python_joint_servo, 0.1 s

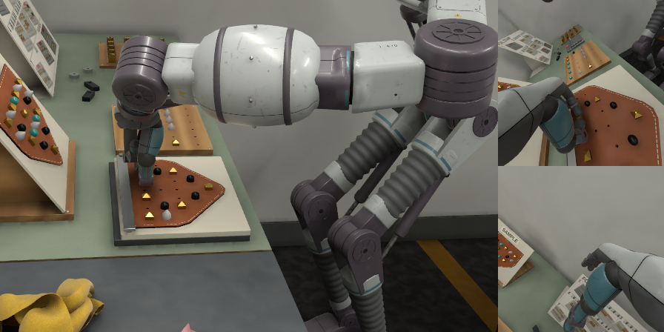R joints 109 36 -40 104 54 -111 43, 773 -186 1200, 0 0 -100, 100 0 0, 119, tips 21 -14 152, 30 130 154, 6 130 155. L joints 101 57 -78 90 111 -71 -71, 716 289 806, 1 5 -100, 10 99 5, 0, tips 24 -43 133, 27 -70 136, 9 -55 79. Torso joints 376. Camera 1036 1355 1357, -40 -81 -42, -91 41 8
right.servo_j([1.897, 0.630, -0.689, 1.817, 0.943, -1.934, 0.756])
right.gripper.move(0.119)
right.move_thumb(0.021, -0.014, 0.152)
right.move_index(0.030, 0.130, 0.154)
right.move_middle(0.006, 0.130, 0.155)
left.servo_j([1.763, 0.999, -1.368, 1.568, 1.945, -1.230, -1.242])
left.gripper.move(0.000)
left.move_thumb(0.024, -0.043, 0.133)
left.move_index(0.027, -0.070, 0.136)
left.move_middle(0.009, -0.055, 0.079)
torso.move(0.376)

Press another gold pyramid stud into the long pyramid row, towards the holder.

right.servo_j([1.897, 0.628, -0.691, 1.814, 0.941, -1.932, 0.755])
left.servo_j([1.749, 0.993, -1.368, 1.558, 1.941, -1.223, -1.252])
left.move_thumb(0.025, -0.050, 0.130)
left.move_index(0.028, -0.063, 0.132)
left.move_middle(0.009, -0.056, 0.079)
